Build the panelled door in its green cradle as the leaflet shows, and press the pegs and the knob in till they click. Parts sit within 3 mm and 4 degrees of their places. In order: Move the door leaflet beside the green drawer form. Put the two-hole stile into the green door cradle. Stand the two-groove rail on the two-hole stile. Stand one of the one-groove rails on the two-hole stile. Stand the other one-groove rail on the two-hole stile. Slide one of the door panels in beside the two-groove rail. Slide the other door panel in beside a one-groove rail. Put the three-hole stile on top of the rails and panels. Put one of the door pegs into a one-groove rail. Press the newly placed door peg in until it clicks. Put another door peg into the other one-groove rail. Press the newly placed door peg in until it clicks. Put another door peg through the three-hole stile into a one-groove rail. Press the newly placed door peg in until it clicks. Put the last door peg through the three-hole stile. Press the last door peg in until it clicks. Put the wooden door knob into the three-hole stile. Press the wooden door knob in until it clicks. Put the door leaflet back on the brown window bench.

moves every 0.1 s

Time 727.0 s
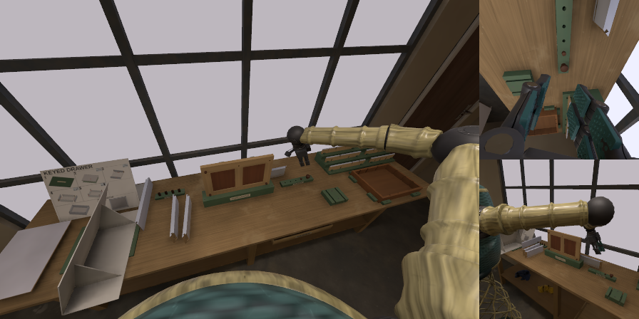C541 R598656426548586519500478598037e646562330 E495541

R524550519490487481500e472517527
R515554517491489483503e468523529
R507558515493490485503e466528529
R499557514494491487500e465531527
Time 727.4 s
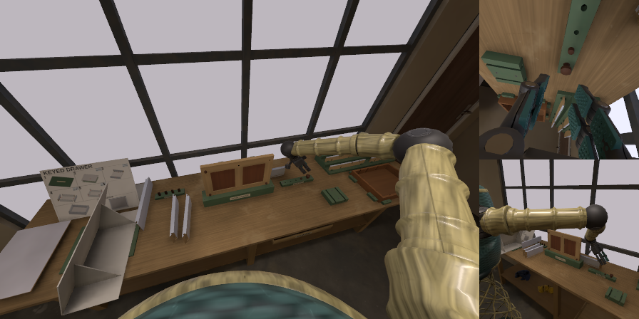C541 R605679433564575517481494598040e633571342 E495541

R494550509496493490500
R492539506498495493500
R494521503499497497500
hold
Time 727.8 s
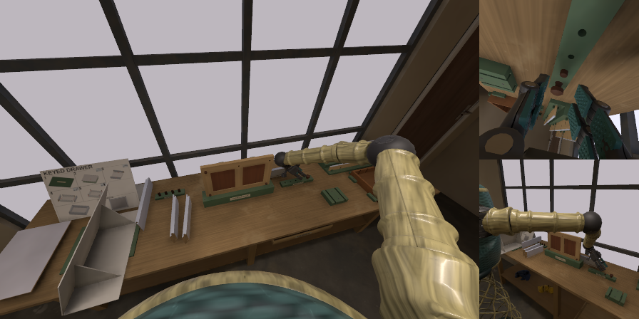C541 R603693436569570517475500597040e623582349 E495541

hold
R499500499
R501502500500500500486
R510512503
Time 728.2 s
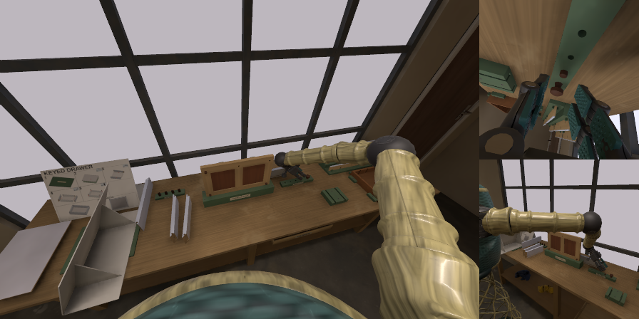C541 R604694436569571518475500597034e623582349 E495541

R520522506501499500500e502516499
R518520504e505516497
R510511501e502508499
R503502501e500501500
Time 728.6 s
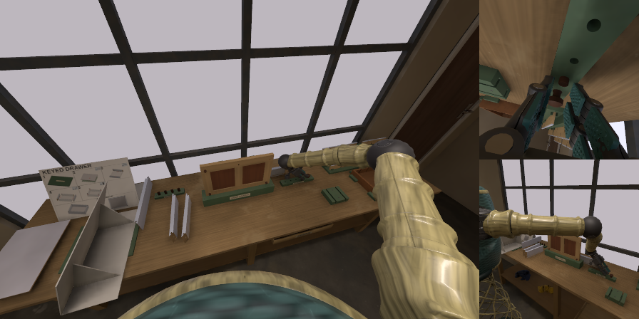C541 R610700438568570519474499597026e623585348 E495541

hold
R499499499
R500499500500500500474
hold
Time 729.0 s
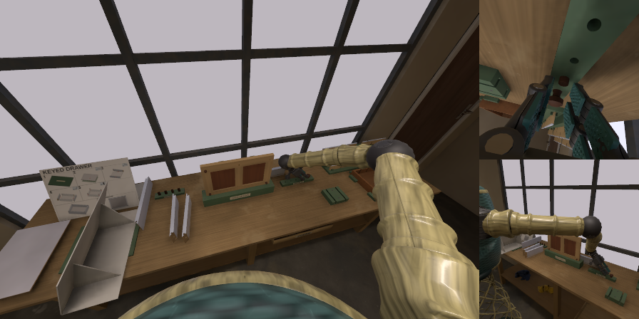C541 R610700438568570519474499597026e623585348 E495541

hold
hold
hold
hold
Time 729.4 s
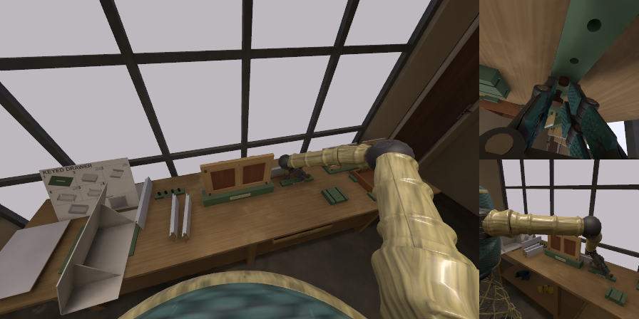C541 R610700438568570519474499597013e624585348 E495541

hold
hold
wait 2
R499495499
R499490499
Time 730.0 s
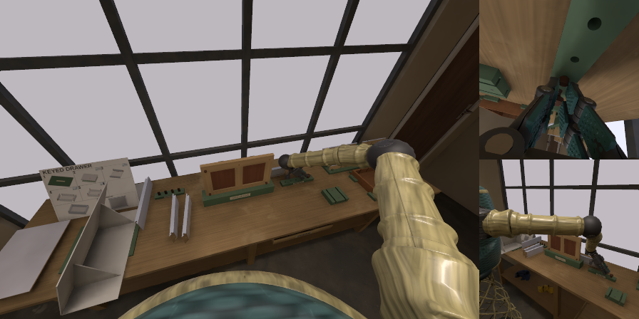C541 R610698438568570519474499597013e624585348 E495541

R500485500
R499483499
R497480496502502502500
R493477491505505506500
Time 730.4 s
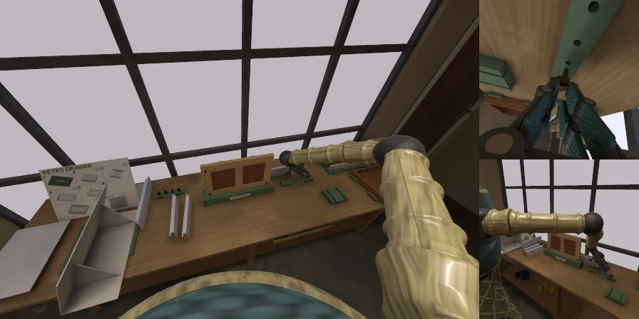C541 R609691436567572519476496597013e627580347 E495541

R485475482510508511500
R477471475514511515500e534486475
R471469473516513517500e535490473
R468469474516514518500
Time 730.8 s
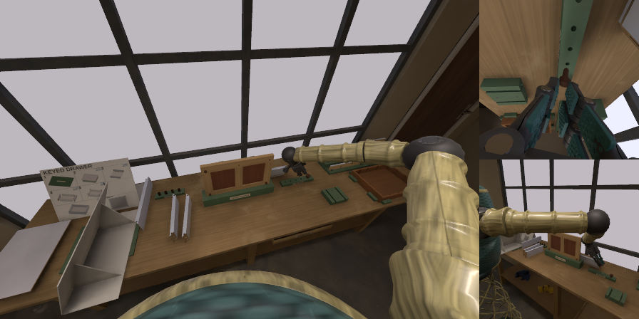C541 R599680426553581526496472596013e639576337 E495541

R465470475516513518500
R464472476516513518500
R463470477517513518500
R462470478517513518500
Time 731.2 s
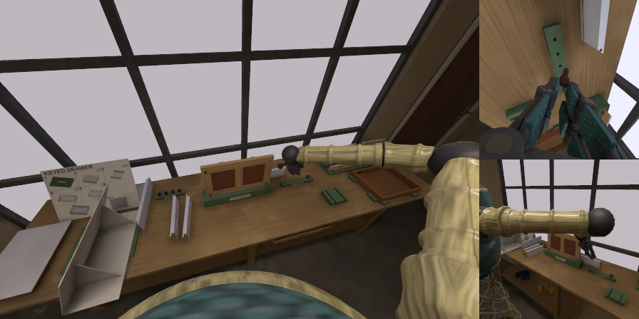C541 R584668416537585538524452584013e650573328 E495541

R461471478516513518500e515504484
R461472480516513518500
R463474482516513518500
R463475483517513518500
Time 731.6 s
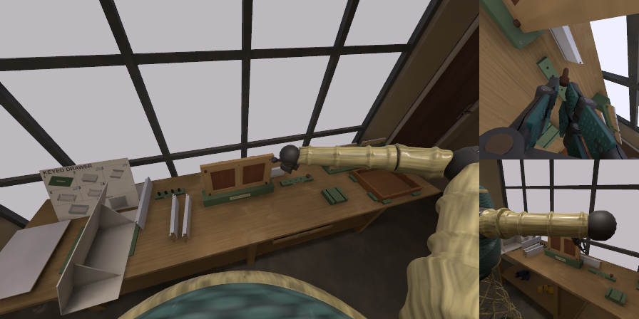C541 R567654407523582553553444564013e655572322 E495541

R464479484517513518500
R465481487517513518500
R467486491516513518500
R470491494516512518500e495517507
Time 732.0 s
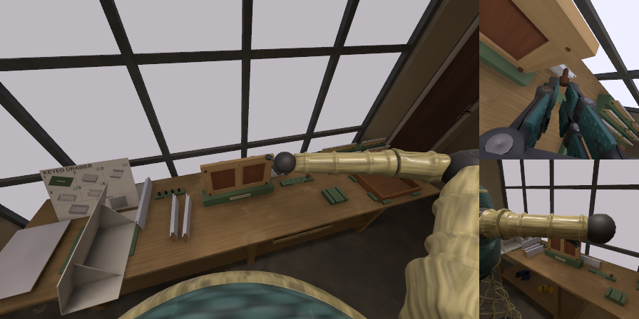C541 R553646402514572568578449537013e655575323 E495541

R478497499514511515500
R486503502511508511500
R493504503506504506500
hold
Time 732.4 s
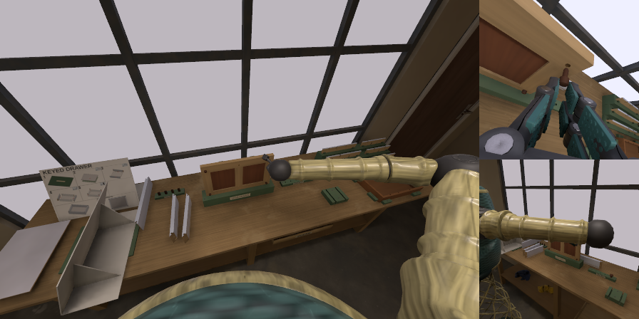C541 R548647403511564576587457523013e653581325 E495541

hold
R499500499500500500500
hold
hold
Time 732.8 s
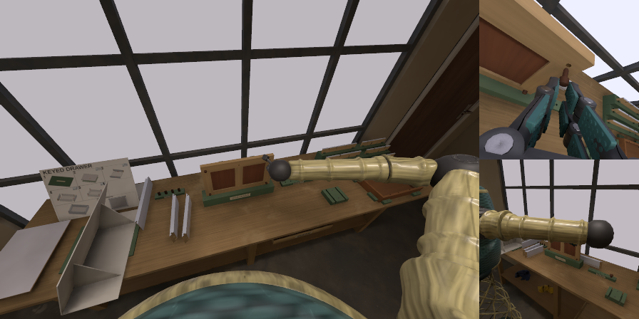C541 R548647402511564576587457523013e653582325 E495541

R500499502
R500499504501501500500
R499500505
R498500506
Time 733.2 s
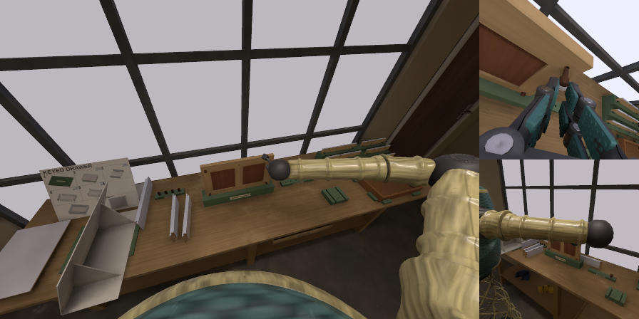C541 R547647404512564576588457522013e652582326 E495541

R498500506
R498500507
R498500506
R498499505
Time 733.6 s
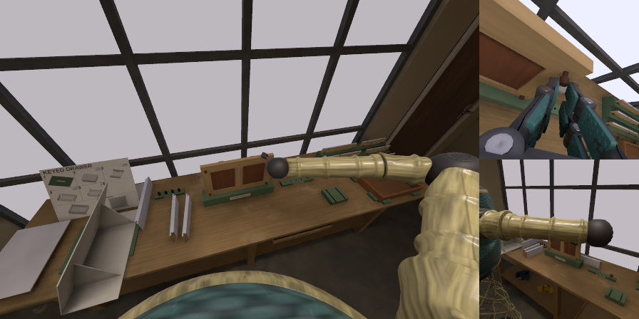C541 R547647407512564576588457522013e651581327 E495541

hold
R499500502
hold
hold
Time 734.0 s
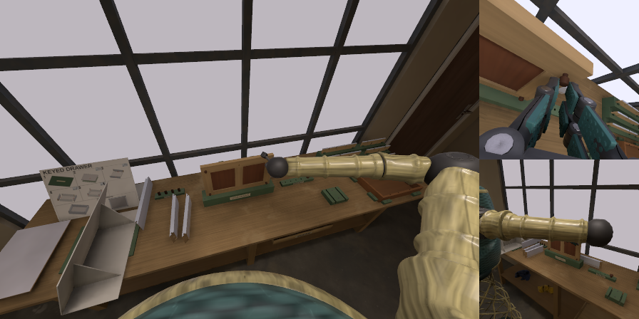C541 R547647407512564576588457522013e650581327 E495541

R499500500500500500510
R499500500500500500508
hold
hold
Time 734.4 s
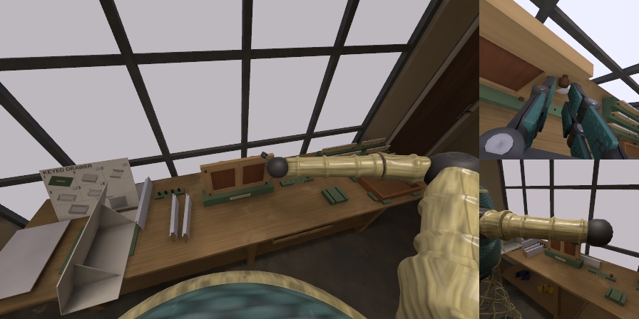C541 R547647407512564576588457522021e650581327 E495541

R500500498
R502501493
R504502488
R503501491
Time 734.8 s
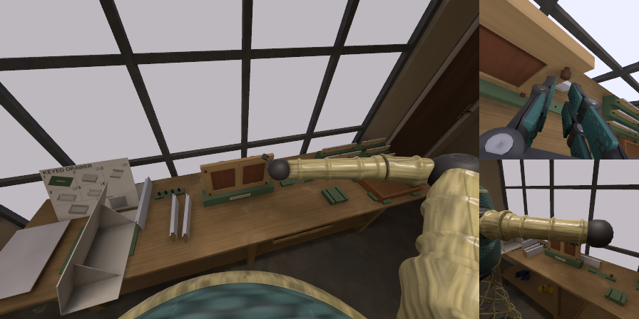C541 R548648404512564576588457522021e652582326 E495541

R501500496
hold
R499500500500500500479
hold
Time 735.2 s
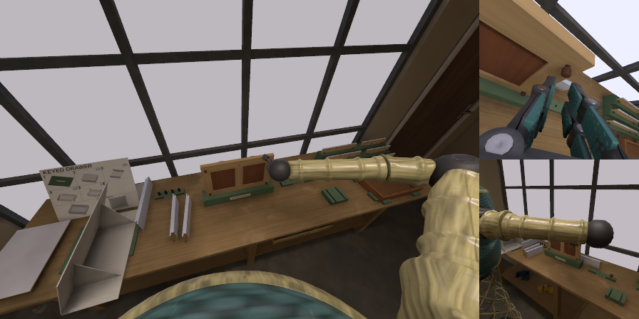C541 R548648404512564576588457522015e652582325 E495541

hold
hold
R499500501
R498500503
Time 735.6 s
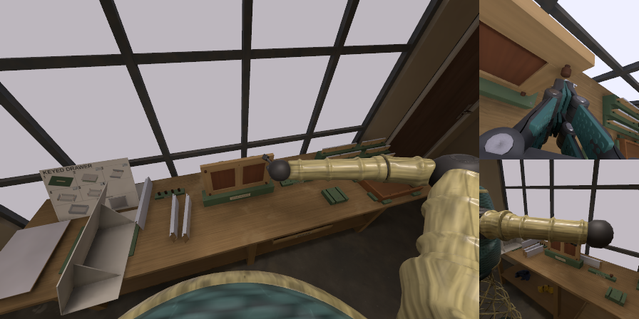C541 R548648404512564576588457522000e652582326 E495541

R498499504
R498499505
R498499505
R498499505
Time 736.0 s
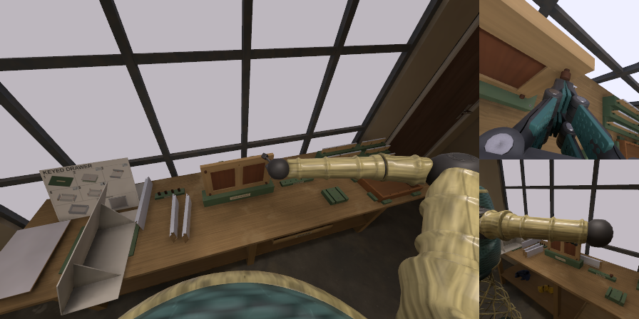C541 R547648406512564576588457522000e651581327 E495541

R498499506
R498500507e500503501
R498500508
R498500508
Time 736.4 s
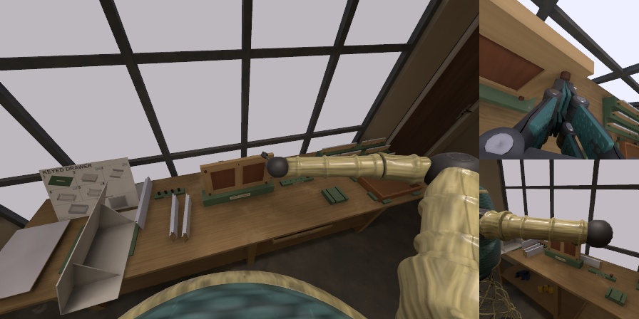C541 R547647408512564576588457522000e650582328 E495541

hold
R498500506
R499500504
R500500499
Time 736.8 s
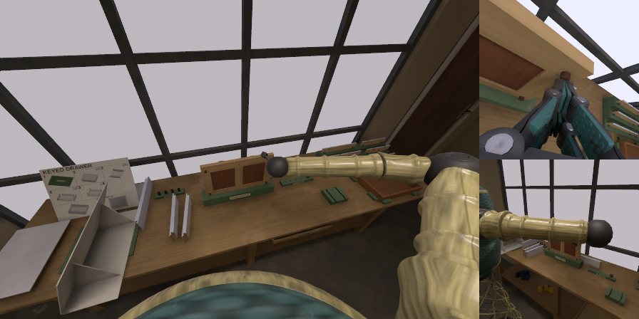C541 R547647408512564576588457522000e650582328 E495541

R501500495
R502501491
R502500491
hold
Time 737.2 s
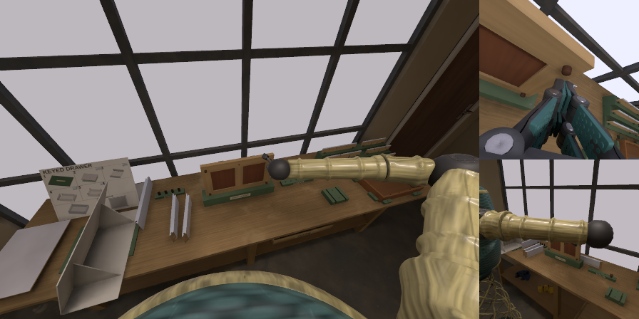C541 R548647405512563576588457522000e652582326 E495541

hold
hold
R504498489499499499500
R512498481496497496500
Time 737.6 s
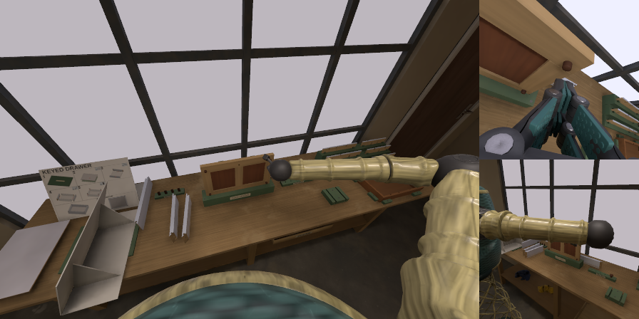C541 R549647401512564576587456524000e653581324 E495541

R525507490491493490500
R535518506486489485510
R538523518483487483509e508491490
R537522520482487482517
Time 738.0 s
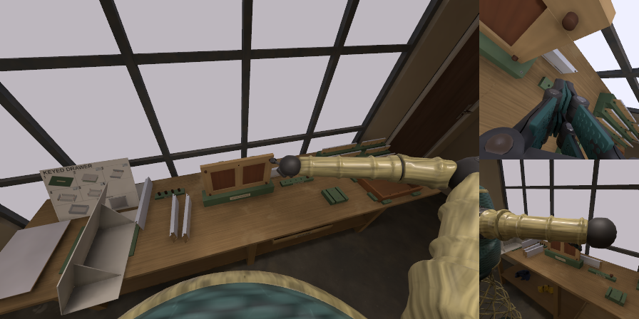C541 R564656405516576563570446547000e658579318 E495541

R536521520483487482500
R535520520483486482525
R534520522483486482500
R533520523483487481508e487495515
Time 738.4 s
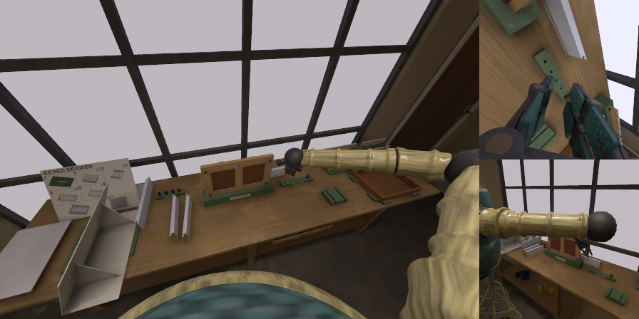C541 R580665415527584547543446572029e656574321 E495541

R533521523483487481500e484499518
R532521523483487482508
R532521522483487482500
R531521522483487481509
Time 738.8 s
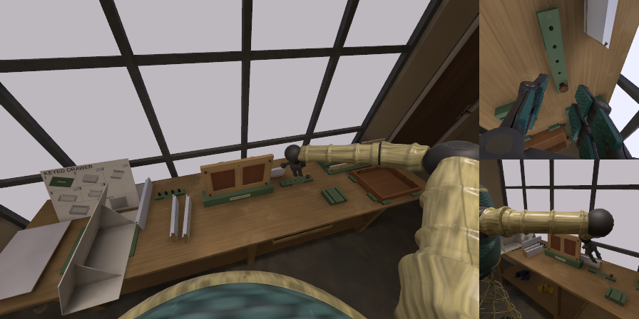C541 R594675425542585532513460591045e648574330 E495541

R531521523484487481500
R531522522484487482503
R531523521483487482500
R529523520484487482500e471513522
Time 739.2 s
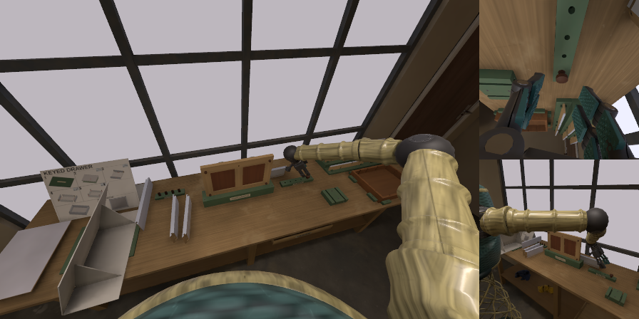C541 R608684435559578521487484598053e636574340 E495541

R524521516486488484500
R518517511490491488500
R510507506495495493500
R502503501
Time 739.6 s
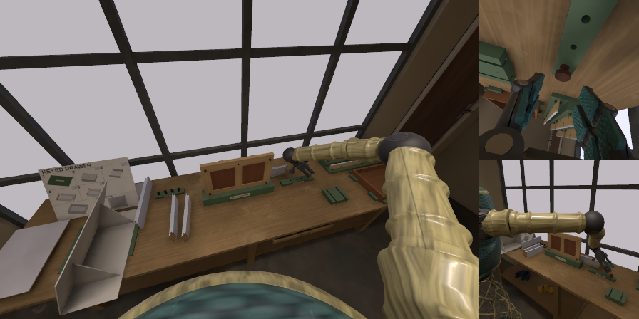C541 R615688439568571518475499597053e627577346 E495541

hold
hold
R512513502500500500487
R522524505
